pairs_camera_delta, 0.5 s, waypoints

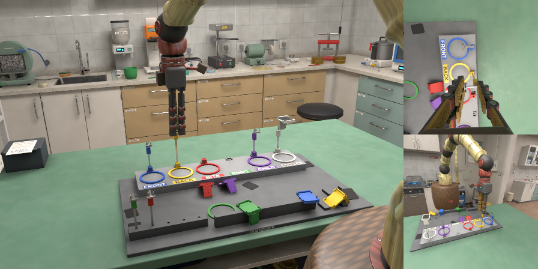R -75 -23 1005, 1 92 38, -27 -37 89, 26. Base. Camera 483, -3 -94 -34

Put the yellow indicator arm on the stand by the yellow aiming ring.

position x=+1 y=+6 z=+1 grip=-7 | base forward=+0 left=+0 turn_left=+0.0
